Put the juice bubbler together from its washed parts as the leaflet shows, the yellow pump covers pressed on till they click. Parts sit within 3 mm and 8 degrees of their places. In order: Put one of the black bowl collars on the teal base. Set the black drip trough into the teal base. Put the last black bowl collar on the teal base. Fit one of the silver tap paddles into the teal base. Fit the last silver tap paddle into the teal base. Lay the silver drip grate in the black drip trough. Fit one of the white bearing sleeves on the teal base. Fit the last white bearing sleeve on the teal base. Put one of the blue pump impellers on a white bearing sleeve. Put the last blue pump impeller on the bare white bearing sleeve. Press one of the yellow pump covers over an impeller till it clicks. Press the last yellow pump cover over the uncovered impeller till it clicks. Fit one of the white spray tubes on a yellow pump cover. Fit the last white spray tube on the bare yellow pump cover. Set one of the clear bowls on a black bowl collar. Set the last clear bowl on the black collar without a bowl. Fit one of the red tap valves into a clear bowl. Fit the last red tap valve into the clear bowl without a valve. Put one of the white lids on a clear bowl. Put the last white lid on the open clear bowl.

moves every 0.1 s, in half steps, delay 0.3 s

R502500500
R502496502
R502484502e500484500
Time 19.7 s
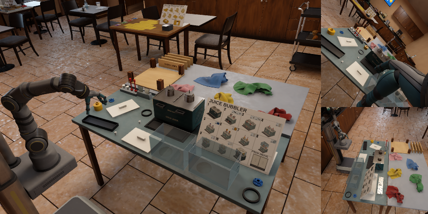C533 R412651489500600500561500580081t513490603i518589604m503590605e326629481

R502468502e500468500
R502452500e500452500
R502440500e504448500
R500436500e504448502
R502440502e504448502
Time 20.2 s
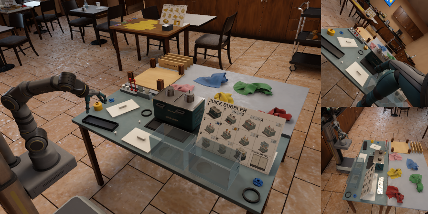C533 R412648489500600500561500580081t513490603i518589604m503590605e327625481

R502446502e500448500
R502450502e500448500
R500448500e500448500
R500448500e500448500
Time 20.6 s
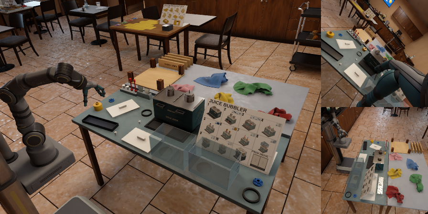C533 R412637489500600500561500579081t513490603i518589604m503590605e327616481

R502450500e500448500
R502450502e500448500
R502454502e498448500
R502464502e494452497
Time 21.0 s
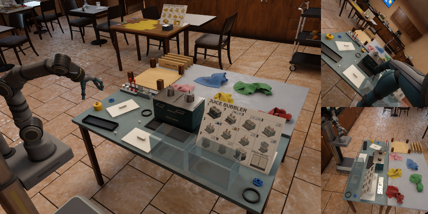C533 R412628489500600500561500580081t513490603i518589604m503590605e327608481

hold
hold
hold
hold
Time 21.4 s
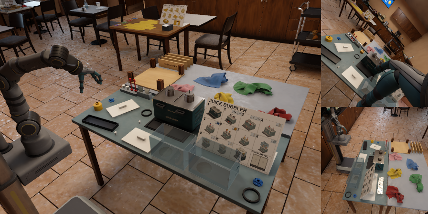C533 R412621489500600500561500580081t513490603i518589604m503590605e327599481

hold
R502500500
R509512495
R515528490500502500500
R528554481500504500500
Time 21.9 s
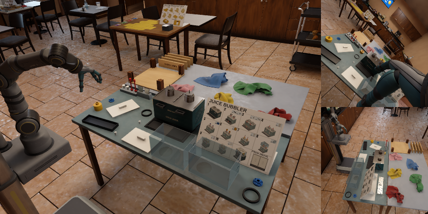C533 R412621489500600500561500580081t513490603i518589604m503590605e326599480

R537574472500506500500
R546594465500506500500
R553604462500508500500
R555610460500508500500
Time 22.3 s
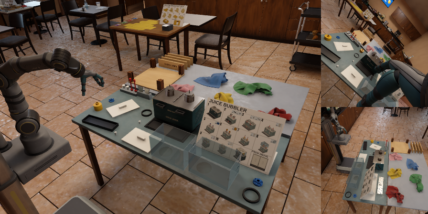C533 R416628486500600500562500578081t513490603i518589604m503590605e328599481

R555612458498508500500
R555612458498508500500
R555612458498508500500
R553606462500508500500
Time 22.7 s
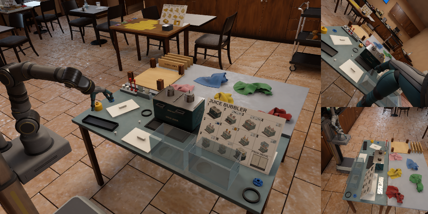C533 R425647479500600501565500576081t513490603i518589604m503590605e337600484

R549598463500508500500
R540580470
R531562477498504498500
R522542484
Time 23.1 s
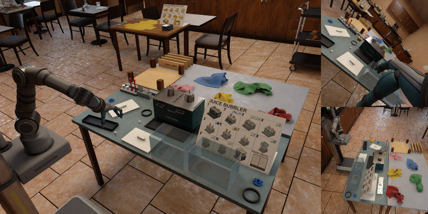C533 R434665472499600500569500573081t513490603i518589604m503590605e350604486

R515528490500502498500
R509518493500502500500
R506512497
hold
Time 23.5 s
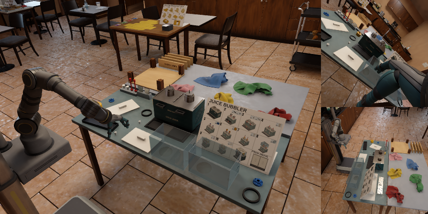C533 R439674469500600500570500572081t513490603i518589604m503590605e357607486

hold
hold
hold
B502496500
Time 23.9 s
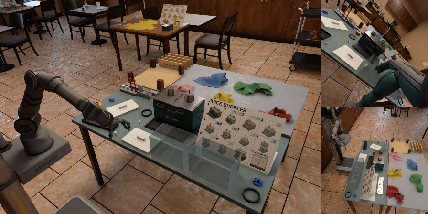C533 R439676468500600500570500571081t513490603i518589604m503590605e358608486

B506490500
B510481500
B514474500
B518466500
B522459500
B525452499
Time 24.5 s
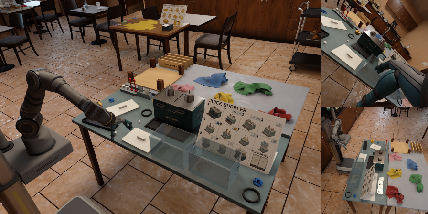C533 R445675467500600500570500571081t513490603i518589604m503590605e366608485

B528447499
B531443499
B533439500
B535436500
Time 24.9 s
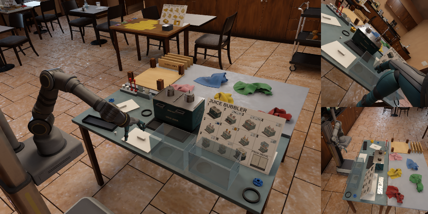C533 R464676464500600500570500571081t513490603i518589604m503590605e386608481

B536433500
B537432499
B536432499
B535434500
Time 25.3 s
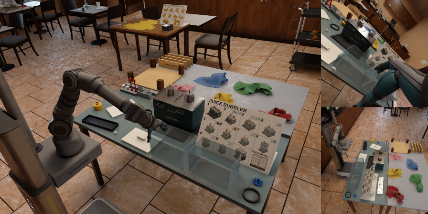C533 R491676460500600500570500571081t513490603i518589604m503590605e414608477

B534436500
B533439500
B531442499
R500500502 B529447500
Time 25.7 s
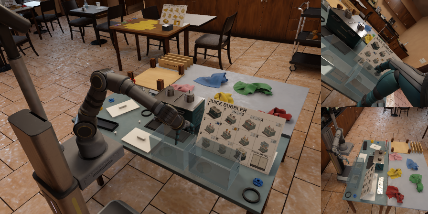C533 R522676454500600500571500571081t513490603i518589604m503590605e444608472

B526453500
B522459500
B518466499
B514473500
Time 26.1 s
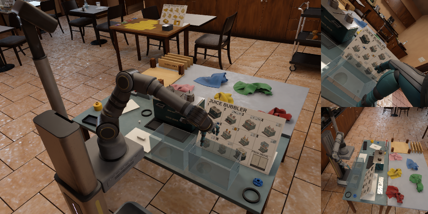C533 R547676450500600500571500571081t513490603i518589604m503590605e469608468

B510481500
B506489500
hold
hold
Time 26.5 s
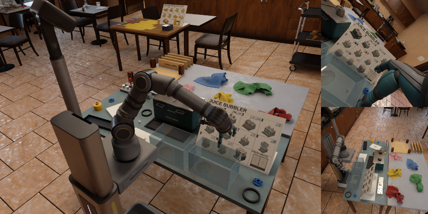C533 R562676448500600500571500571081t513490603i518589604m503590605e482608466

hold
hold
hold
R506514497
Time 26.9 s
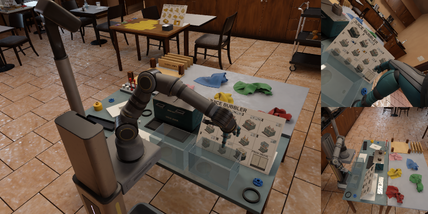C533 R564676447500600500571500571081t513490603i518589604m503590605e483608466

R515534490500502500500
R529564479500504500500
R539586472500506500500
R548606465500506500500
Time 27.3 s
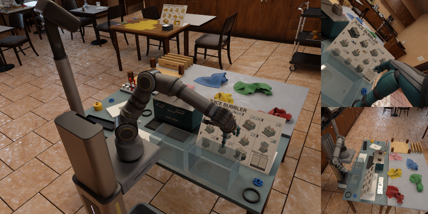C533 R564678447500600500571500571081t513490603i518589604m503590605e484609465

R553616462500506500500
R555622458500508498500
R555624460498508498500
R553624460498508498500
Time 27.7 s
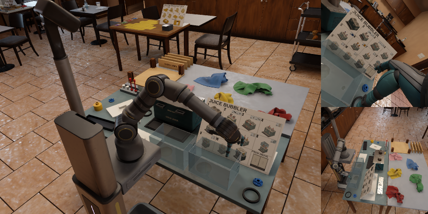C533 R571691442499600500573500569081t513490603i518589604m503590605e496618462

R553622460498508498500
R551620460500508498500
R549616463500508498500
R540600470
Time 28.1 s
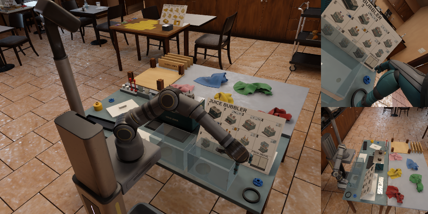C533 R581715434499600500576500565081t513490603i518589604m503590605e507633456

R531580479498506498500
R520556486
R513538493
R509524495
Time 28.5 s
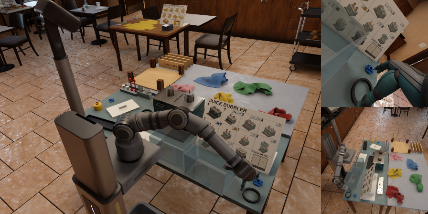C533 R588732429499600500578500563081t513490603i518589604m503590605e512651449

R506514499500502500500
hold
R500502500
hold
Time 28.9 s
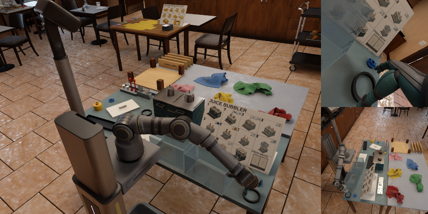C533 R590738428500600500579500561081t513490603i518589604m503590605e512657447

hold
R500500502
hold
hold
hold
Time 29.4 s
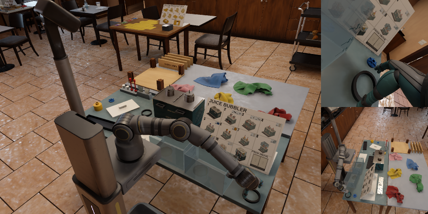C533 R590739428500600500579500561081t513490603i518589604m503590605e512657447

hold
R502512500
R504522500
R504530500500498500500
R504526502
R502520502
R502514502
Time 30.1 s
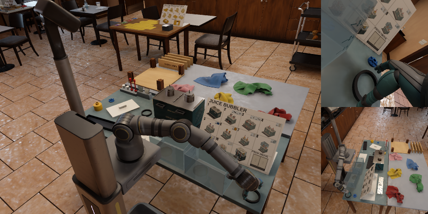C533 R591742428500600500579500561081t513490603i518589604m503590605e512660446

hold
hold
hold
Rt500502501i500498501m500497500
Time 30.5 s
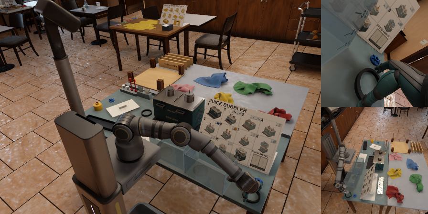C533 R591745428500600500579500562081t513490603i518589604m503590605e512663445

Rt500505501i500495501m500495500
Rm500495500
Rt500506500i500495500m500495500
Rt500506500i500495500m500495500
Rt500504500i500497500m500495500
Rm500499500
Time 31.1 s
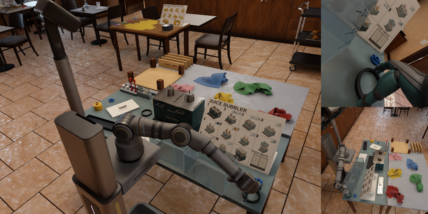C533 R591745428500600500579500562078t513494604i518584605m503585605e512664445

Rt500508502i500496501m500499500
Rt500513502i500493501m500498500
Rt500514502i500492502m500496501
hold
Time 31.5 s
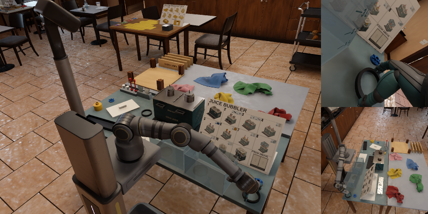C533 R591745428500600500579500562075t513496604i518582605m503583605e512664445

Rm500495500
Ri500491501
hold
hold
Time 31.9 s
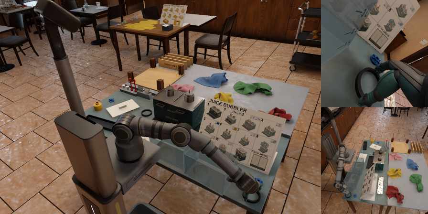C533 R591745428500600500579500562073t513497605i518582606m503583606e512664445

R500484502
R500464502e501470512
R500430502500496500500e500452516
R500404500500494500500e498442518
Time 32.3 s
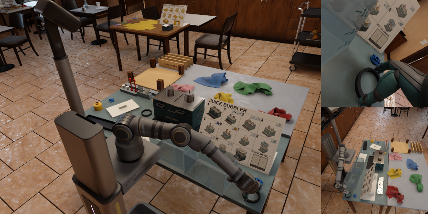C533 R591745428500600500579500561073t513497605i518582605m503583605e512663445

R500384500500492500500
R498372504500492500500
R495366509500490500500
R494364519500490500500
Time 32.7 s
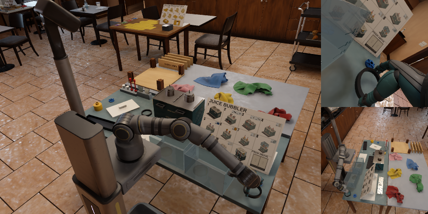C533 R591731428500600500577500564073t513497605i518582605m503583605e512654448

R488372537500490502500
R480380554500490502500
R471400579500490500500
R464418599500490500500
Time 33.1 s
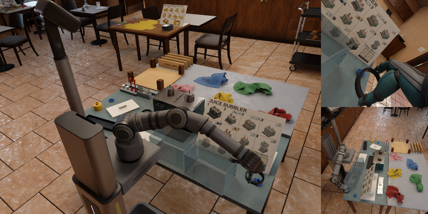C533 R590708430501600500574500568073t513497605i518582605m503583605e509641451

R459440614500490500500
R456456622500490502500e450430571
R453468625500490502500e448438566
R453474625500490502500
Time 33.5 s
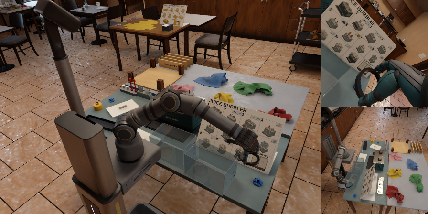C533 R584693445501600500570499572073t513497605i518582605m503583605e502626461

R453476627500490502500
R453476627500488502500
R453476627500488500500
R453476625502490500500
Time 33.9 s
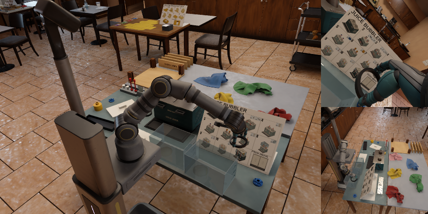C533 R576688466500600500565500576073t513497605i518582605m503583605e493616472

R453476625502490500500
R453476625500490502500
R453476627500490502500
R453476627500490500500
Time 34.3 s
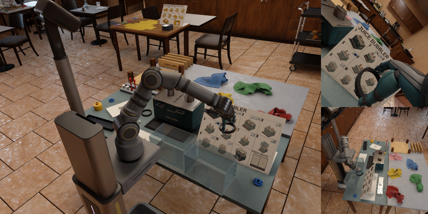C533 R568684488501600500561500579073t513497605i518582605m503583605e483609477

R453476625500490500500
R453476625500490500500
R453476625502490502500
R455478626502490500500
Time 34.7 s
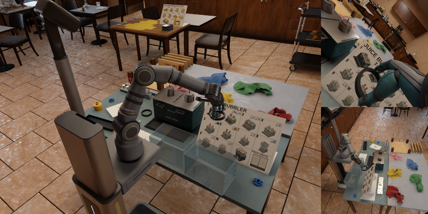C533 R560680509501600500556500583073t513497605i518582605m503583605e475606479

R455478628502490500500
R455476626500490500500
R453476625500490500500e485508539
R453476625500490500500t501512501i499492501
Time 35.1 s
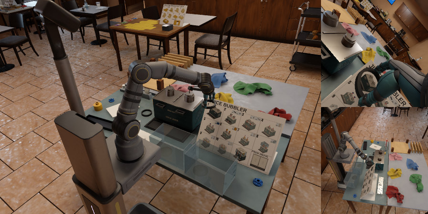C533 R552676530500600500551500586073t513497605i518582605m503583605e471605483

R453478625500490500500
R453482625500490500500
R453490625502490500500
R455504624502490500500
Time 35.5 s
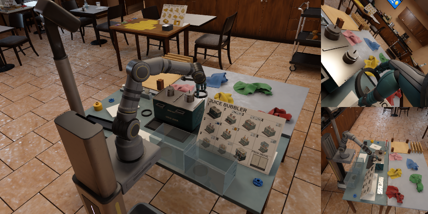C533 R544673552500600500546500589073t513497604i518582605m503583605e469607490

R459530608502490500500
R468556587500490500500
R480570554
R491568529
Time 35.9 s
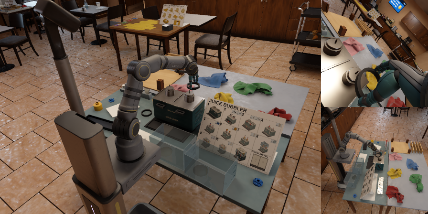C533 R535674575500600500540500592073t513497604i517582605m503583605e469612499

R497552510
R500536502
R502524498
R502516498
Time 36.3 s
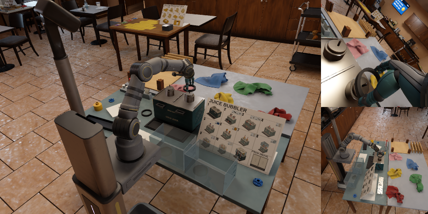C533 R533684580500600500538501593073t513497604i517582605m503583605e471616504

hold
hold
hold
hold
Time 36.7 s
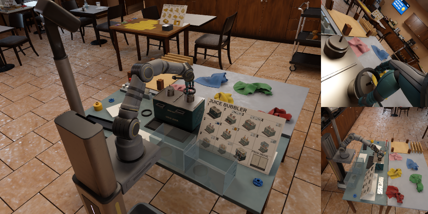C533 R533688580500600500538500593073t513497604i517582605m503583605e471617504

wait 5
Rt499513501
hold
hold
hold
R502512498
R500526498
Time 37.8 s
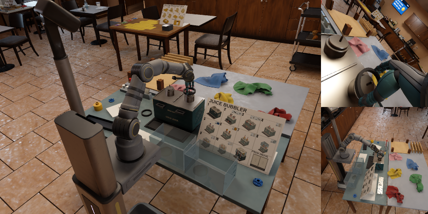C533 R533687580500600500538500593073t513497604i517582605m503583605e471617504

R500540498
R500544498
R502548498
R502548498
